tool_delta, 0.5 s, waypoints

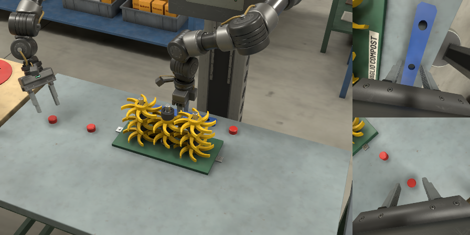R -436 1014 1242, 31 87 -40, -79 0 -62, 57. L 33 1067 1269, 0 100 0, 33 0 94, 49. Base. Camera 1932, 1 65 76, 100 -1 0

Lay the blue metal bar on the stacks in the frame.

R500500500 L500499493500500499477 B500500500
